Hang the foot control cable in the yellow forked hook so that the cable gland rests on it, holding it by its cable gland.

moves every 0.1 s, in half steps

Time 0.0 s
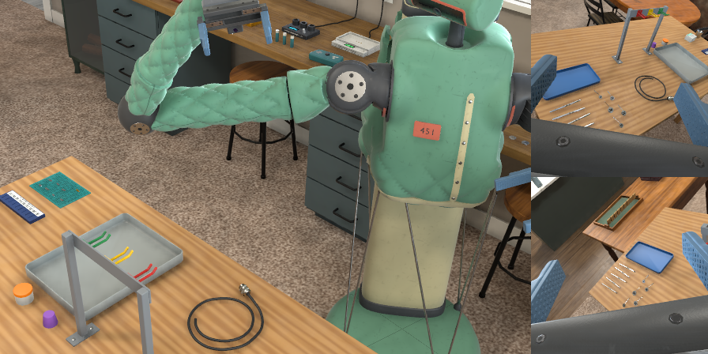C534 R490652579515529406402518491110e425738672 L606687501404526487487500599110e734766544

R503498503 L503498503
R500504497501504496500
R495518488502510491500
R488534477504518485500
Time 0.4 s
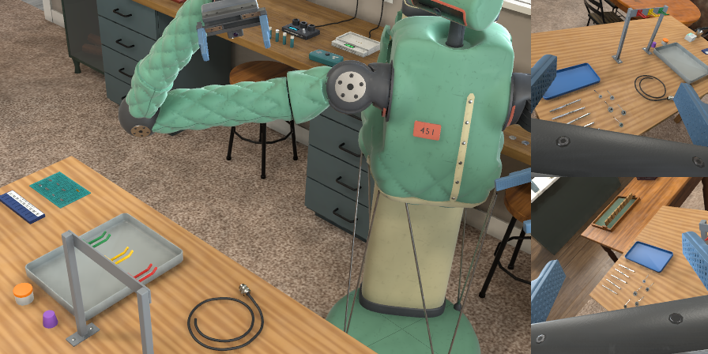C534 R489654577511530405403522495110e426740672 L606687501404526487487500599110e734766544

R483548468505524478495
R481556464506526474500
R479558462506528474495
R479558462508530475500
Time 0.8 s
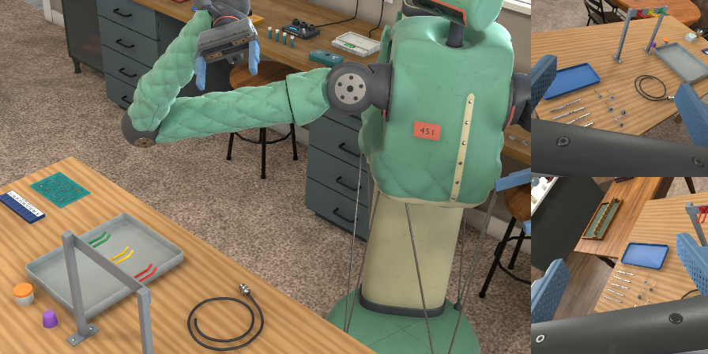C534 R484667569499533406409540515100e427747670 L606687501404526487487500599110e734766544

R479560462508530475495
R481558466508528475500
R483560468506528474493
R484562469506528474500
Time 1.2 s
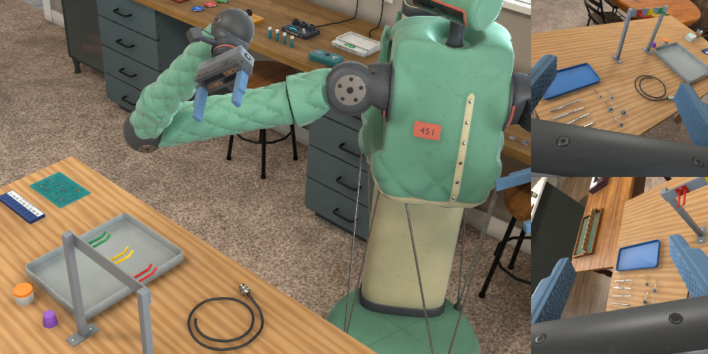C534 R480680561487539409424554535088e428751670 L606687501404526487487500599110e734766544

R487564471508528475494
R489568475508528475500
R491568480506528474493 L503496503
R496570483506528474500e503508503
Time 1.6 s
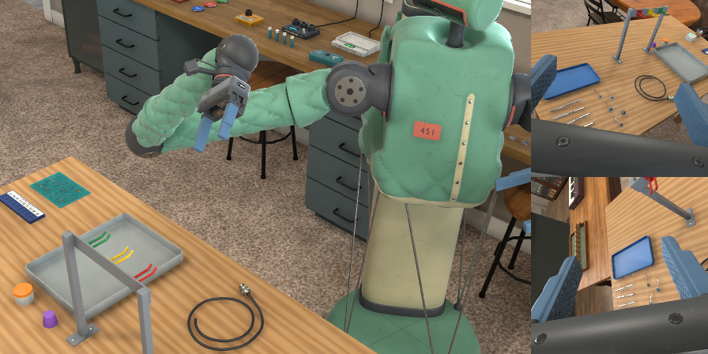C534 R477695556477547415444565551075e429755670 L606687501404526487487500599110e734766544

R499570486508528475492
R502572491508528475500
R505574497507528472493
R509576502507528472500
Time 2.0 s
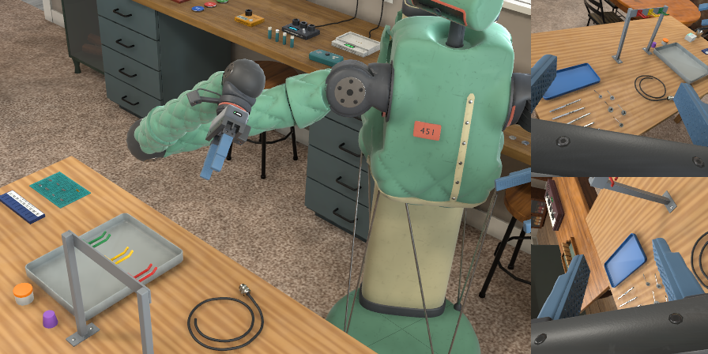C534 R477711554470556423469571563060e430758670 L606687501404526487487500599110e734766544

R513574506509528474493
R517572511508528475500e499496507
R520572514508530475494e491476521
R522572521507530472500e490466528
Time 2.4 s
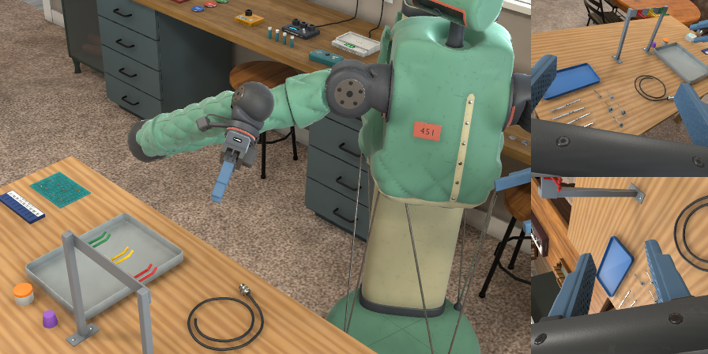C534 R479725555467565431493571570047e430759672 L606687501404526487487500599110e734766544

R525568523507528472495e491470524
R525568523508526475500e499496507
R523570522508526475495e507526498
R525570523507528472500e505520504
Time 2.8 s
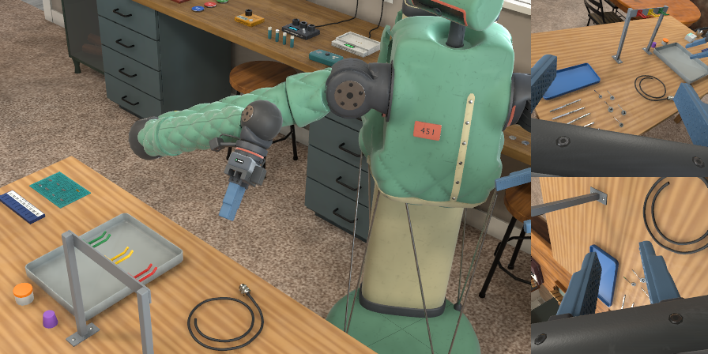C534 R484740559467574441520566572037e430760675 L606687501404526487487500599110e734766544

R524568525507528472497e500498513
R524568525508528475500e503514505
R524570525509528474500e513546500
R522572523507528472500e524562496
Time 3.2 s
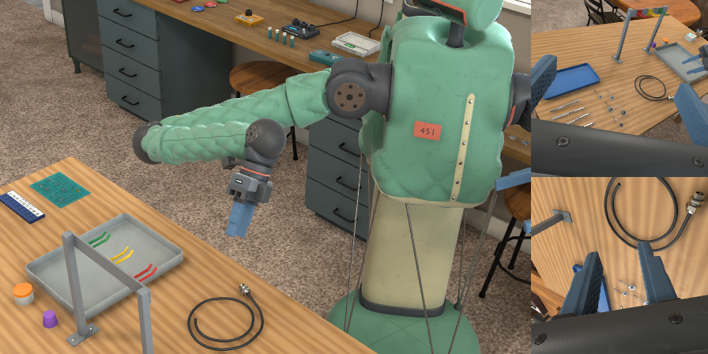C534 R489757564472584453550554567034e432764677 L606687501404526487487500599110e734766544

R522570523507528472500
R522572523508528475500
R522570523508528475500
R519566521508526475500e545588506
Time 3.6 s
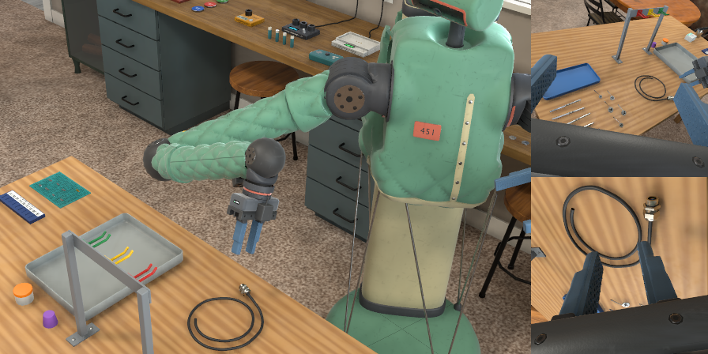C534 R494772569480590462572540557034e438779679 L606687501404526487487500599110e734766544

R515558520506524477500e568620496
R513550516505520481500e584632489
R513542513504516485500e577610488
R508528509503512490500e556572492
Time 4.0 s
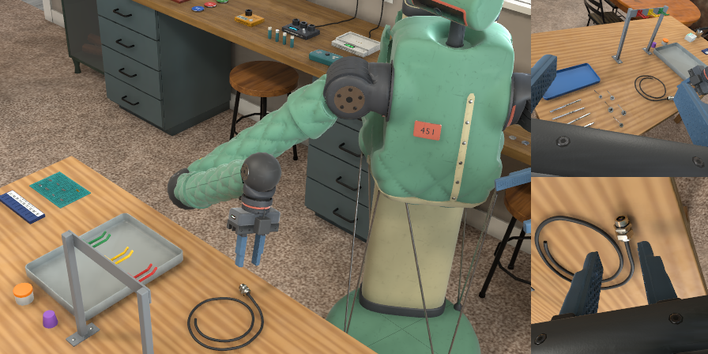C534 R496783571488594467583528548034e453803679 L606687501404526487487500599110e734766544

R505512507e525534495
R502500504
hold
hold
hold
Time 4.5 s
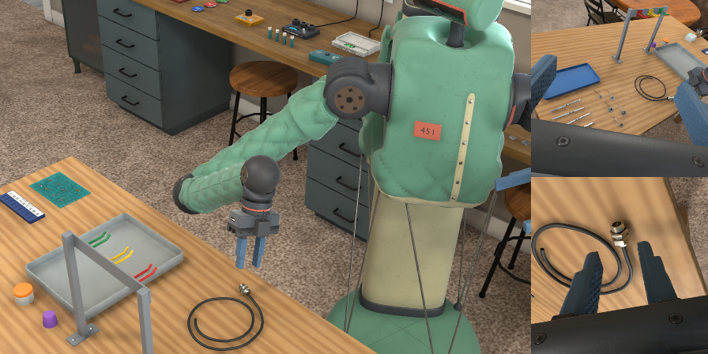C534 R496784572488594468584527547034e456807679 L606687501404526487487500599110e734766544

R499518494
R496540489500498500500
R494552485500496500500
R496550483498496499500
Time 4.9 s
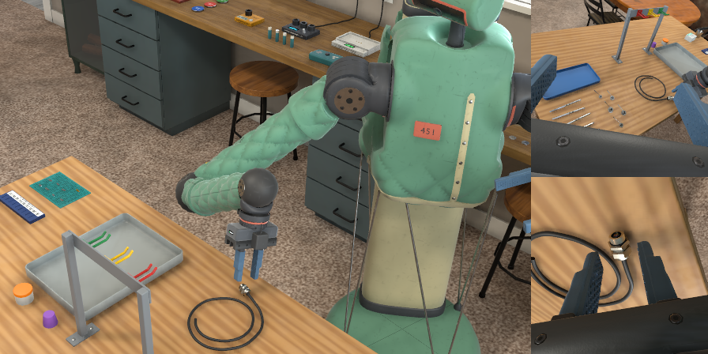C534 R495792569489594468583526549034e458809682 L606687501404526487487500599110e734766544

R497538487
R498524493
R500510497
hold
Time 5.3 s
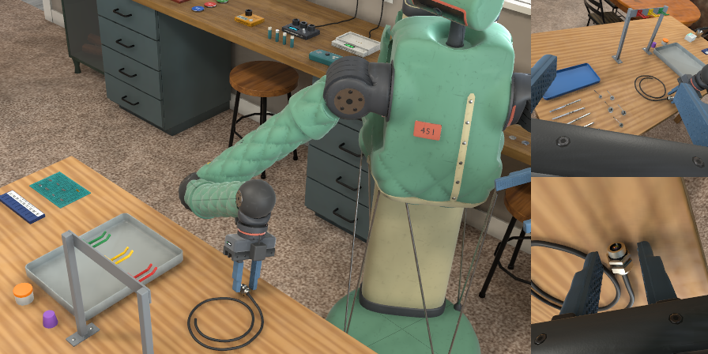C534 R494797567490594467583526549033e460811685 L606687501404526487487500599110e734766544

hold
R502498501500500500494
hold
hold
R502498501
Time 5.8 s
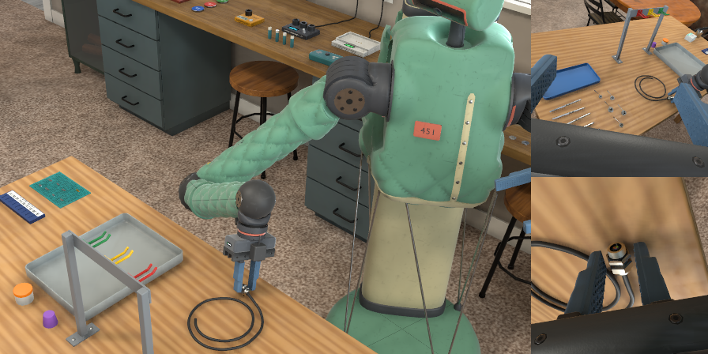C534 R494797567490594468583526549028e460811685 L606687501404526487487500599110e734766544

R502498501499500502472
hold
hold
R503502500
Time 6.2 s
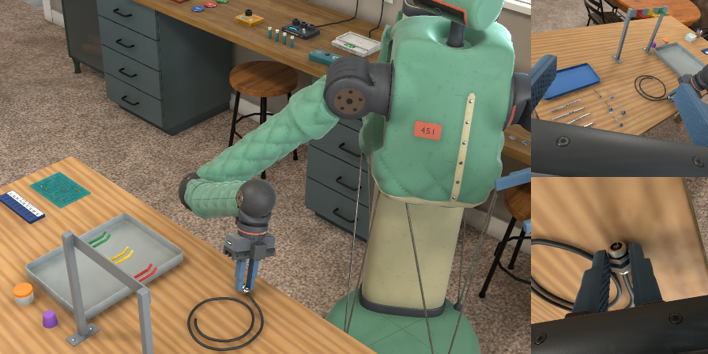C534 R494797567489594467583527548019e460810685 L606687501404526487487500599110e734766544

hold
hold
R502490501501494506500
R499476502503488513500
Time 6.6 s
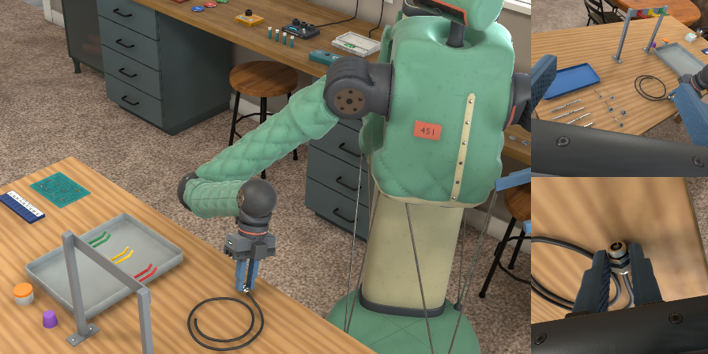C534 R494796567487594467581529551019e459810685 L606687501404526487487500599110e734766544

R497458500503482521500
R494450501504478527500
R490442497503474531500
R487442494503474531500
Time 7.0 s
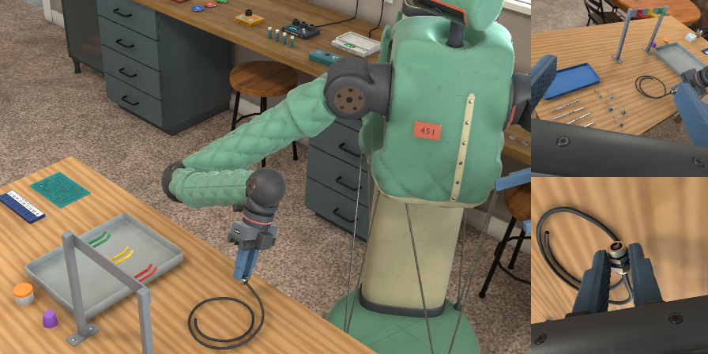C534 R492786566475591467565542564019e449798679 L606687501404526487487500599110e734766544

R484444492503474528500
R480446489503476528500
R476450485501476530500e457420480
R473450483503474531500e446392490
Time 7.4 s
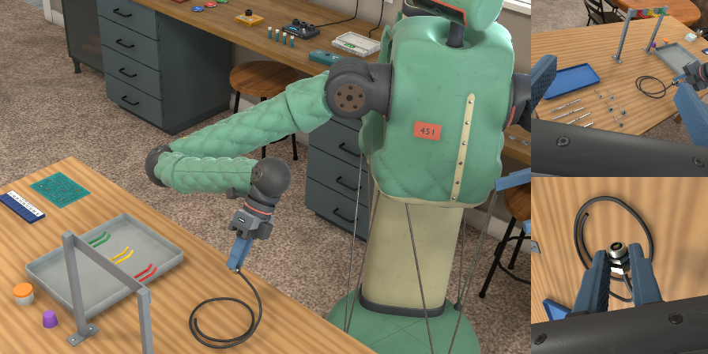C534 R488777564464586464545550573019e439782675 L606687501404526487487500599110e734766544

R470454483503474531500e447374495
R467454481503474531500e457390499
R467458481503476528500e474426500
R467458478503476528500
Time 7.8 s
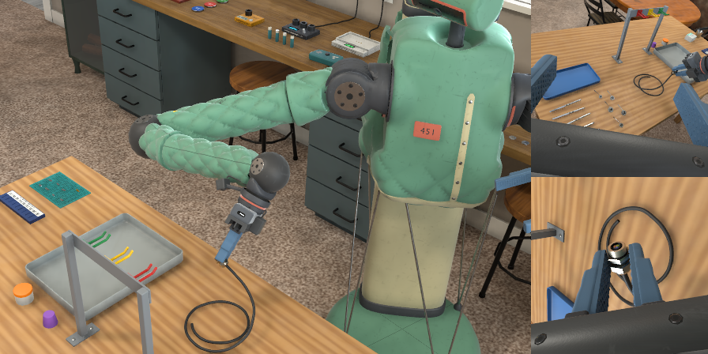C534 R480767559452577458516555582019e430759676 L606687501404526487487500599110e734766544

R465460476501474530500
R467460478501474530500
R465458479503476531500
R467458478503476531500
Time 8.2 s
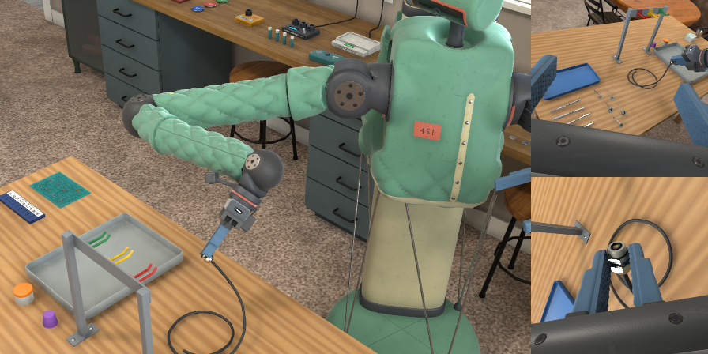C534 R473760554445567450490554584019e427745678 L606687501404526487487500599110e734766544

R467460478501476530500
R465458479501474530500
R467458478503474531500e493400515
R468458479503474531500
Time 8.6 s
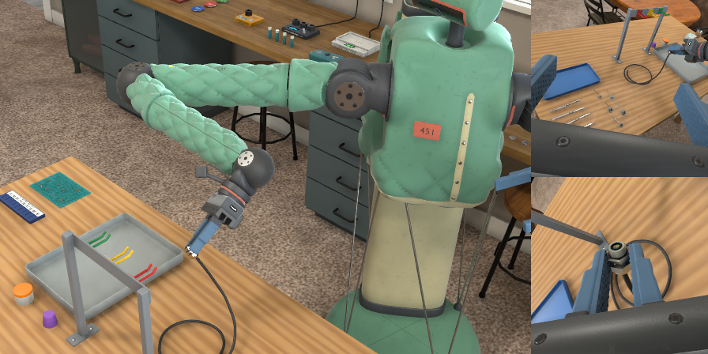C534 R466752548441555441463547580019e424724682 L606687501404526487487500599110e734766544

R468458479501476530500
R468458479503474528500
R467458478503474528500
R469456477503474531500
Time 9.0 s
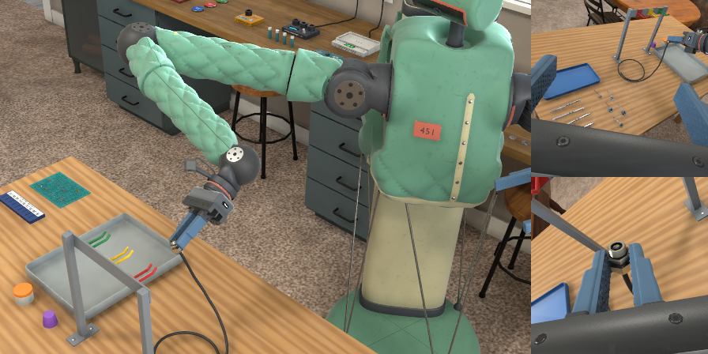C534 R459745543442546433443537574019e426699687 L606687501404526487487500599110e734766544

R471458479503474531500
R472458477501476530500
R474458478501476530500
R474456478503474531500
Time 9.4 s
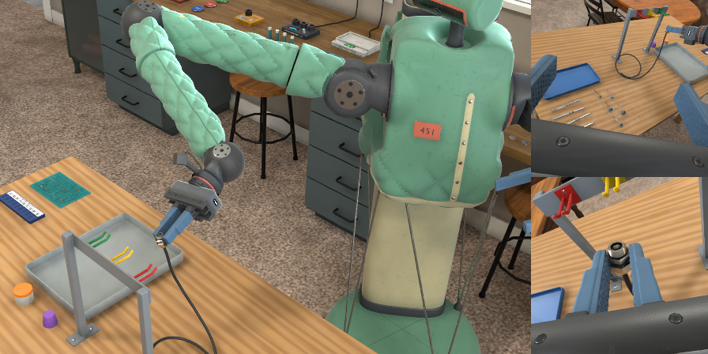C534 R452736537447534422423518561019e429685690 L606687501404526487487500599110e734766544

R477456478504474529500
R482458480502478525500
R486466486501484521500e500502500
R492474491500488516500e493522502
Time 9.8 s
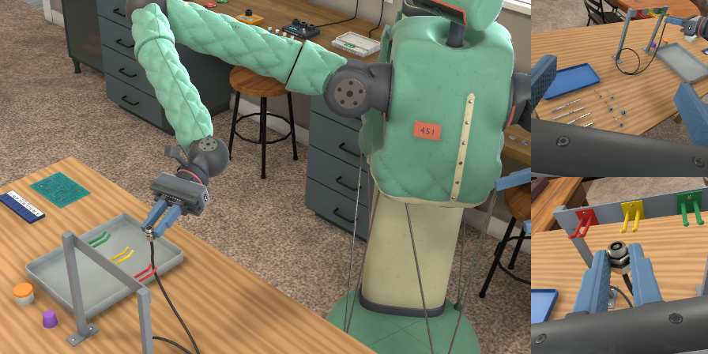C534 R448729533453527416413503549019e432677693 L606687501404526487487500599110e734766544

R498486496501492508500e491528498
R500492500
hold
hold
hold
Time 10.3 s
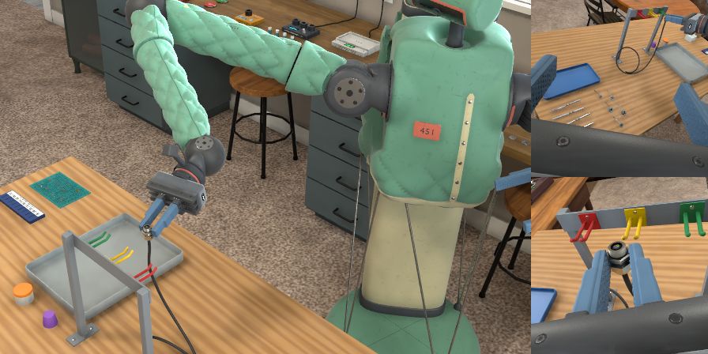C534 R448729533455526415412500547019e432679695 L606687501404526487487500599110e734766544

hold
R503494505
R505492507
hold
hold
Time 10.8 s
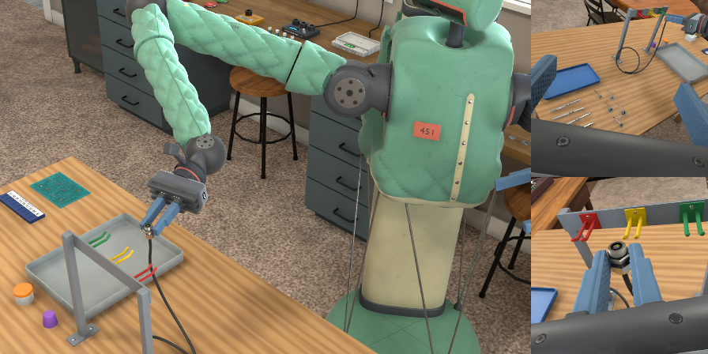C534 R448728533455526415412501547019e432678695 L606687501404526487487500599110e734766544

hold
R490494487
R478490474
R470492467498500499500e483540473
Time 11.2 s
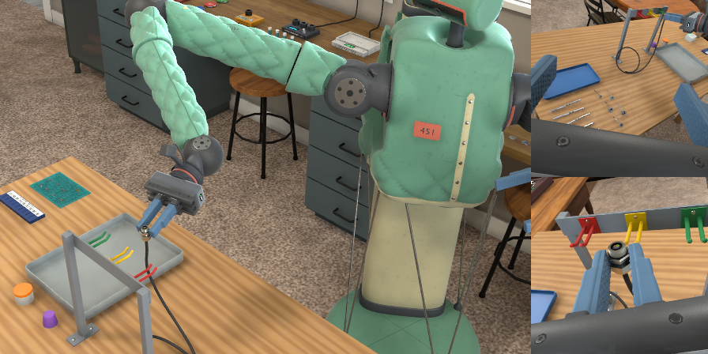C534 R446728530455527415412501547019e431681693 L606687501404526487487500599110e734766544

R470490467e484540472
R471492469e484544469
R473494470e484548469
R475498474e486548470
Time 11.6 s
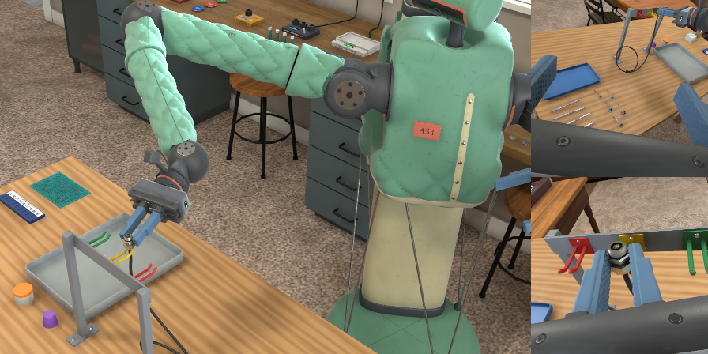C534 R439727523455526415412501547019e429686689 L606687501404526487487500599110e734766544

R480502481e488544474
R487506487
R492508494
R497504500
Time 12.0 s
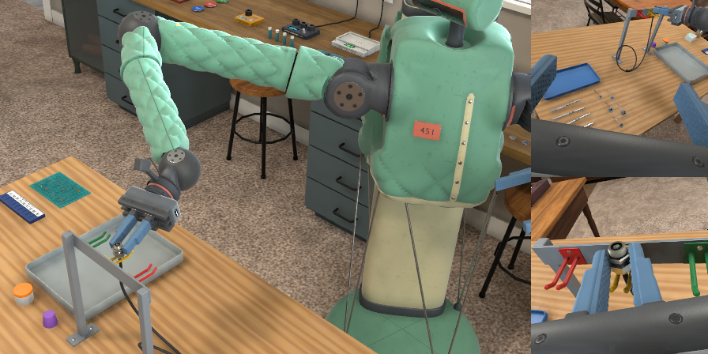C534 R435729519455526415412501547019e428691687 L606687501404526487487500599110e734766544

hold
hold
hold
R503496503500500500540
R502496504500500500540
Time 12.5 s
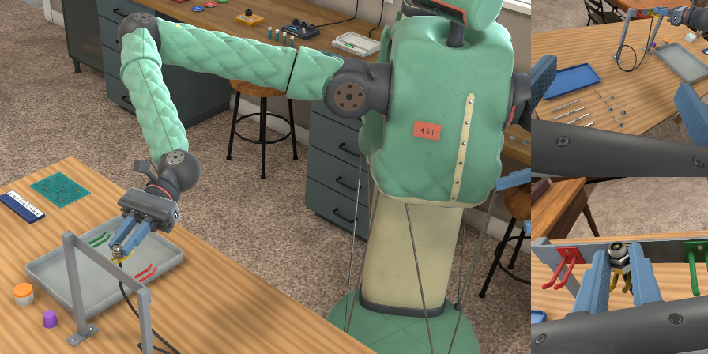C534 R435729519455526415412501547019e427692686 L606687501404526487487500599110e734766544

R502496504500500500540
R503496505499500502535
hold
hold
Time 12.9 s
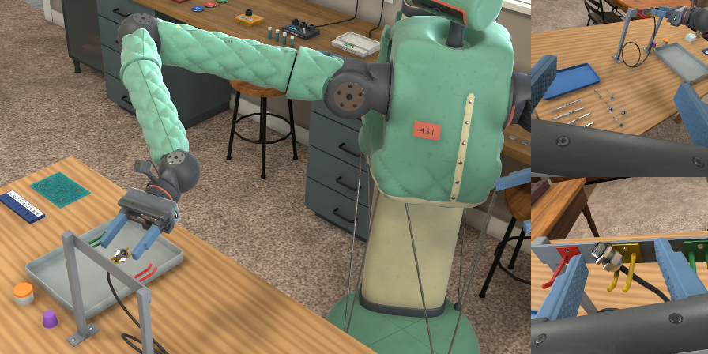C534 R435730519454526415412501547064e427692686 L606687501404526487487500599110e734766544

R505494507
R513490521
R523482542
R533472564e520436535
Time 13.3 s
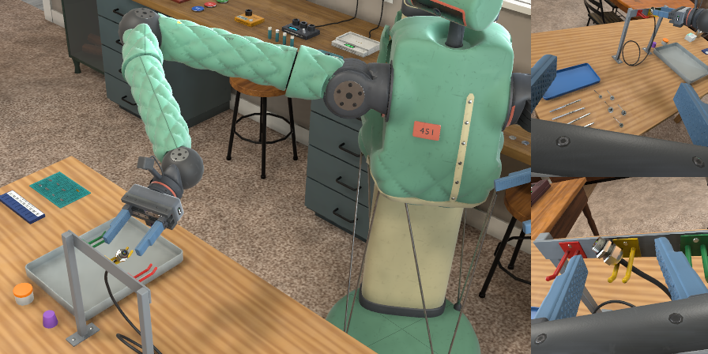C534 R437729523454526415412501547064e429688690 L606687501404526487487500599110e734766544

R540468574e527426543
R543464577e530428545
R538466570e527442546
R528472557e523460532
